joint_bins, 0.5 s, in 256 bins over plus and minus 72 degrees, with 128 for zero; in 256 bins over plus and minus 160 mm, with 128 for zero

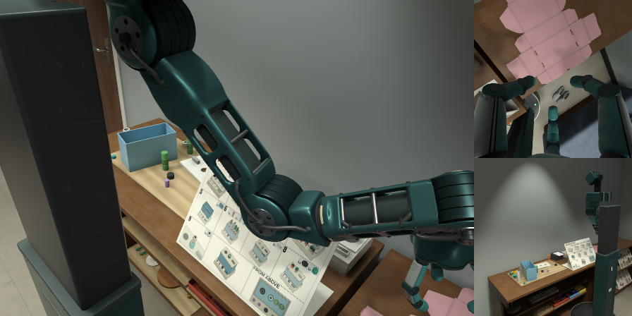R joints 79 38 86 45 -112 89, 260 -501 285, 11 -29 -95, -89 -46 4, 66, tips 0 -42 153, 36 21 153, -36 21 153. Torso joints 781. Base. Camera -253 -468 752, 65 55 -52, 67 -74 5

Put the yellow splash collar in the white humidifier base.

128 128 128 128 128 128 114 128 128 128 128 128 128 128 128 128 128 128 128 142
